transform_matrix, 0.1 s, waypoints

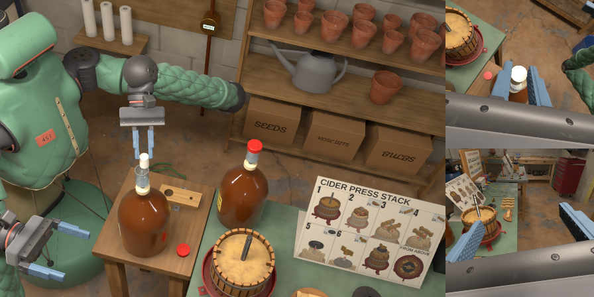R 620 -379 402, 96 28 -8, 30 -92 24, 110. L 591 -81 428, 44 -56 -70, -79 -61 0, 23. Camera 1038 -637 1294, -25 60 -76, 86 49 11
right matrix: 0.007 0.296 0.955 0.620 0.257 -0.924 0.284 -0.379 0.966 0.244 -0.082 0.402; gripper: 0.110
left matrix: 0.425 -0.793 0.436 0.591 -0.558 -0.609 -0.564 -0.081 0.713 -0.003 -0.702 0.428; gripper: 0.023

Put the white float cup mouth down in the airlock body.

right matrix: 0.007 0.296 0.955 0.621 0.258 -0.923 0.284 -0.379 0.966 0.244 -0.083 0.401
left matrix: 0.420 -0.801 0.426 0.585 -0.563 -0.598 -0.571 -0.086 0.712 0.000 -0.702 0.406; gripper: 0.000
